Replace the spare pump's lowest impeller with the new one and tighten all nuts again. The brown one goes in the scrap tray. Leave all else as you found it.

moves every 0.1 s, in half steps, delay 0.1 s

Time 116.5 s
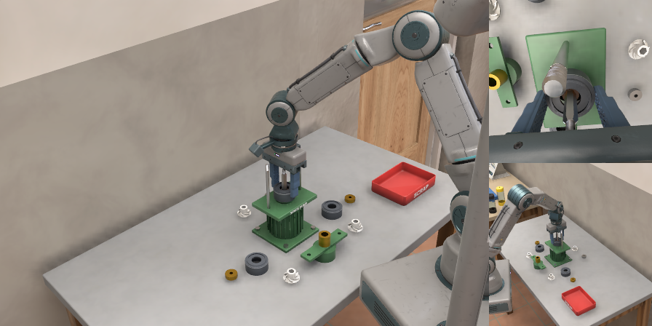C531 R514699554500600500433500574057e584593528

R502386501
R502382501
R504384507
R509388519
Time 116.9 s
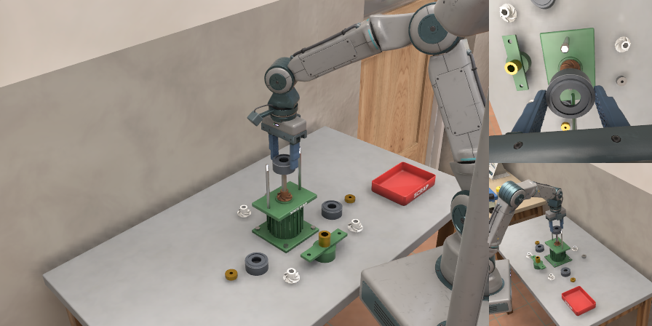C531 R514677554500600500433500574057e589587521

R518410545
R530448576
R534498594
R534542594
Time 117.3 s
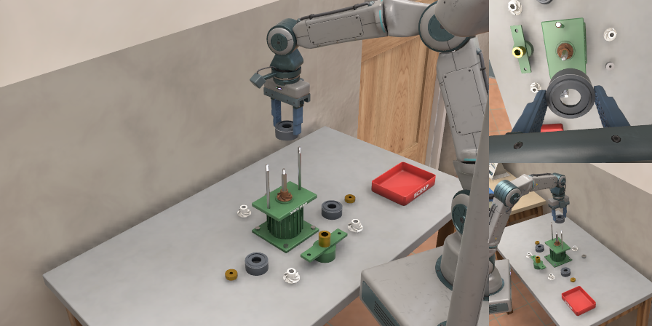C531 R518659562500600500433500574057e593586519

R530574580
R525590568
R522600559
R519606549
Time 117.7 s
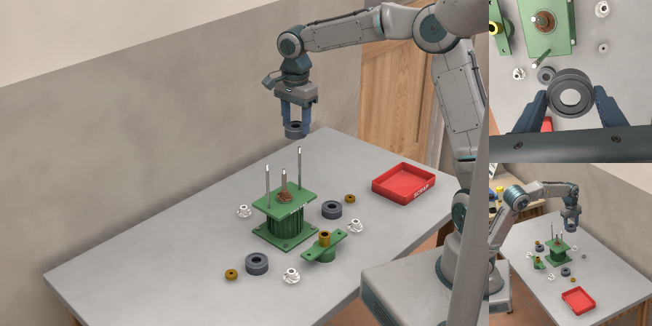C531 R524672579500600500433500574057e593591529

R517610541
R513610533
R511612526
R508614521
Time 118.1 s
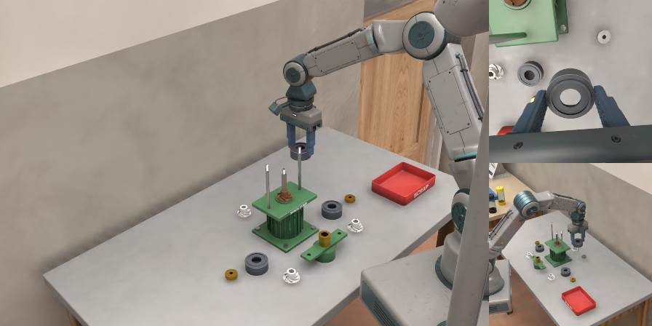C531 R528694588500600500433500574057e591599540

R506614516e488550548
R505610512
R502596507
R499576502
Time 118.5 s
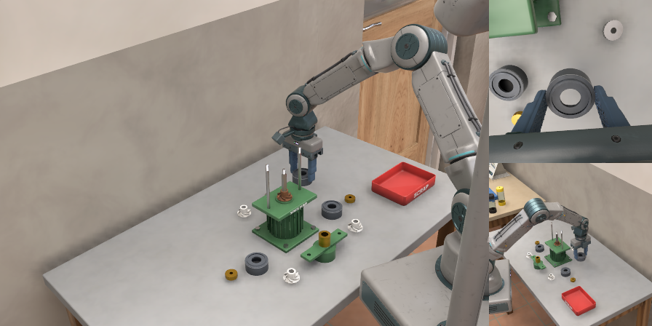C531 R529717592500600500433500574057e588609550

R500552500
R501532498
R502518501
R500510500
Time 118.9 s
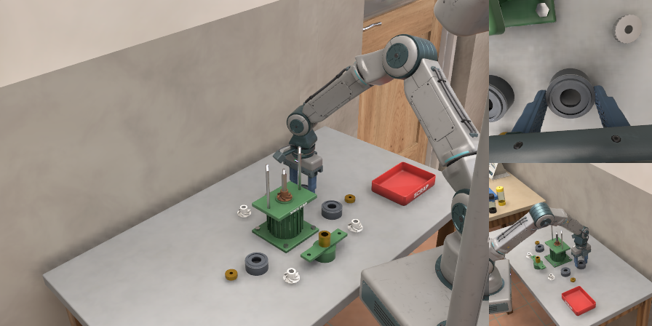C531 R529730592500600500433500574057e585615554

R500506500
hold
hold
R500504500500500500515
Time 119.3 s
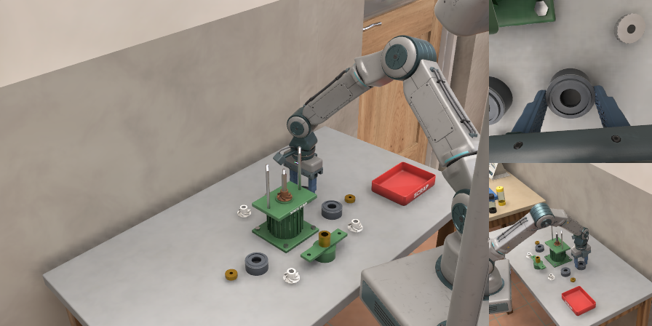C531 R529731592500600500433500574057e585616554

hold
hold
hold
R500486500
R500462500
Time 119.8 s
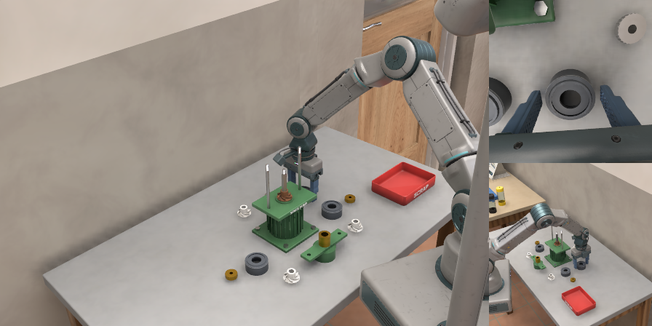C531 R529731592500600500433500574072e585616554

R501430498
R501406496
R498394493500500500464
R497392491
